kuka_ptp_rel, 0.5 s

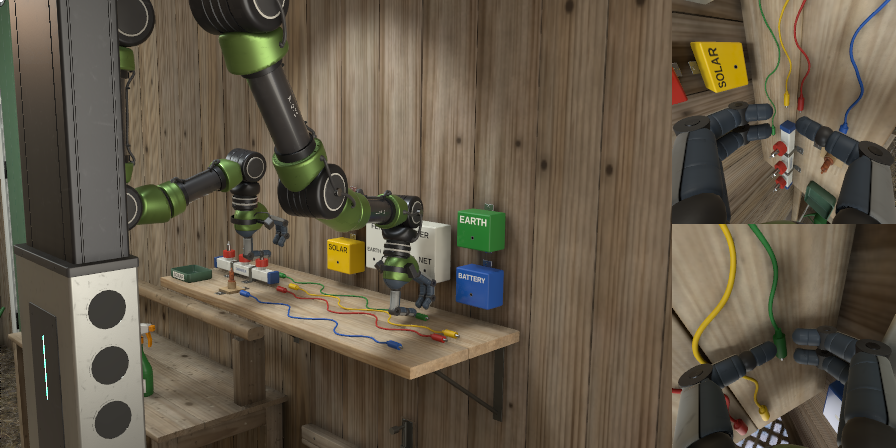R joints -15 25 58 -1 -98 19, 620 -106 15, 43 -11 -90, 90 -1 43, 15, tips 0 -16 127, 12 16 130, -12 16 130. L joints 2 -11 117 -5 -106 -6, 479 247 124, 65 4 -76, -76 9 -64, 22, tips 0 20 130, 12 -19 131, -12 -19 131. Torso joints 831. Base. Camera -603 -1251 499, 64 75 -17, 76 -65 -1

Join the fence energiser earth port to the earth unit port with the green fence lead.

R: PTP_REL {A1 1.26, A2 3.48, A3 -8.64, A4 2.15, A5 2.84, A6 -2.43}
R: GRIP(16.3)
R: SET_thumb({thumb_x 0.0, thumb_y -2.4, thumb_z 2.0})
R: SET_index({index_x 0.0, index_y -0.3, index_z 0.5})
R: SET_middle({middle_x 0.0, middle_y -0.1, middle_z 0.5})
L: PTP_REL {A1 0.00, A2 0.16, A3 -0.19, A4 0.00, A5 -0.02, A6 0.00}
L: GRIP(22.0)
